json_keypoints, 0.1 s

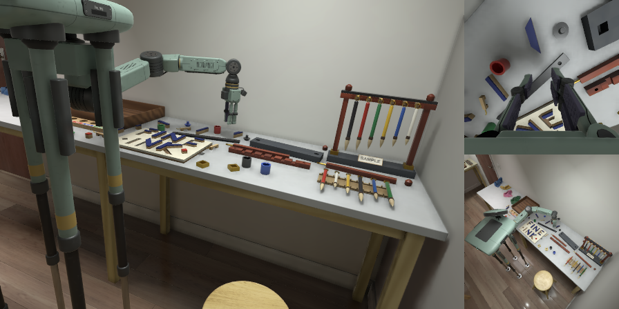R 640 -447 903, -1 1 -100, -76 -65 0, 35. Base. Camera -710 -598 1243, 93 8 -36, 12 -99 8
{"arm": {"points": [640.4, -447.2, 1022.9, 660.4, -428.8, 902.9, 618.7, -464.2, 903.0]}, "base": [0.0, 0.0, 0.000]}

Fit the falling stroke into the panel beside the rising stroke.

{"arm": {"points": [675.3, -470.8, 1019.8, 693.4, -450.0, 899.8, 658.1, -491.7, 899.7]}, "base": [0.0, -0.1, 0.000]}
